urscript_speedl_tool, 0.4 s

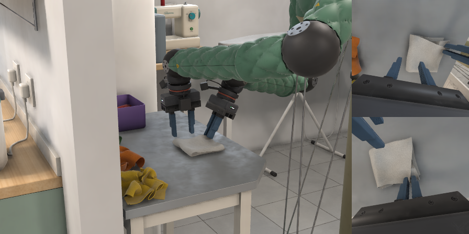R 99 534 1538, -42 88 -20, -43 0 90, 8. L 13 493 1453, 6 100 3, 94 -7 34, 45. Base. Camera 560, 0 30 96, 100 2 0

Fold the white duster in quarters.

speedl(in_tool([0.000, 0.004, -0.006, 0.00, -0.01, 0.00]), a=5) # right
rq_move(208) # right
speedl(in_tool([0.000, 0.000, 0.000, 0.00, 0.00, 0.00]), a=5) # left
rq_move(151) # left
set_base([0.000, 0.000, 0.000])
